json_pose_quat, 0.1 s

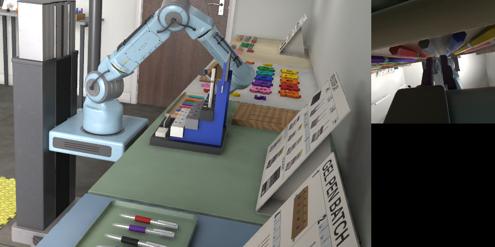R 417 29 28, -73 0 -69, 0 -100 0, 14. Base. Camera 667 -1573 494, -17 93 -31, 97 21 9
{"arm": {"position": [0.417, 0.029, 0.028], "rotation": [0.000, 0.918, 0.002, -0.397], "gripper": 0.014}, "base": [0.000, 0.000, 0.000]}

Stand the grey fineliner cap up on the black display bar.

{"arm": {"position": [0.417, 0.029, 0.019], "rotation": [-0.002, 0.919, 0.003, -0.394], "gripper": 0.011}}
